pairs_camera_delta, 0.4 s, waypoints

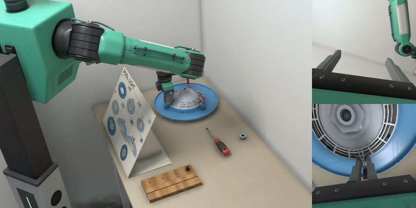R 56 -15 2012, 11 81 57, 28 53 -80, 13. L -213 -264 1787, 92 -37 -10, 37 75 55, 110. Base. Camera 1202, -10 -81 -58

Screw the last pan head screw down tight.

R: position x=+0 y=+0 z=+3 rotation rx=-3.2 ry=-24.1 rz=-16.9 | L: position x=+0 y=+0 z=+0 | base forward=+0 left=+0 turn_left=+0.0
